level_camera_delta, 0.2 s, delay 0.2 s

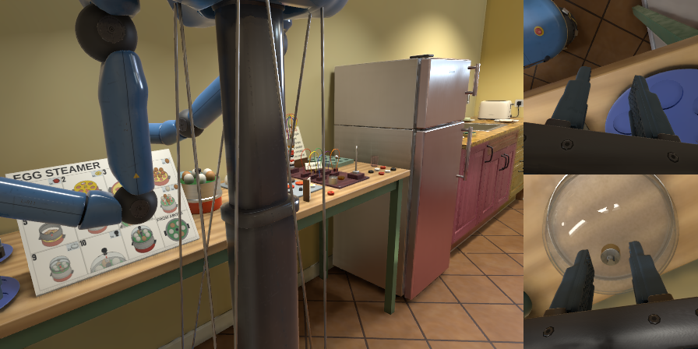R -537 353 1225, 0 100 0, -94 0 -33, 38. L -563 365 552, -1 100 0, -99 -1 -17, 41. Base. Camera 446, -1 25 97, 100 5 0

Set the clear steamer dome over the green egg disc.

R500508500500500500500 L500500500 B500500500
